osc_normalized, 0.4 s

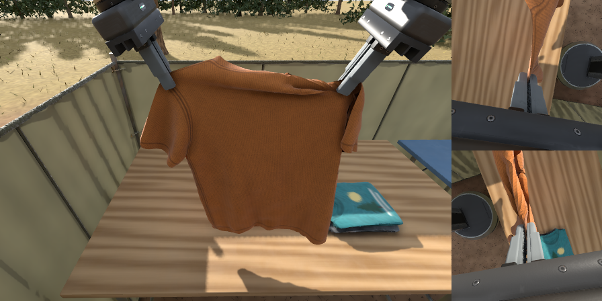R 480 -205 1283, 21 32 -92, 98 -14 17, 4. L 512 92 1282, 13 -36 -93, -98 7 -17, 2. Base. Head -1 36. Camera 138 -2 1400, 81 -1 -59, -2 -100 0

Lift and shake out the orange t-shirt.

[-0.155, 0.068, -0.027, -0.031, 0.065, 0.033, 0.90, -0.189, 0.070, 0.002, 0.039, 0.063, 0.017, 1.00, 0.000, 0.000, 0.000, 0.000, 0.000]
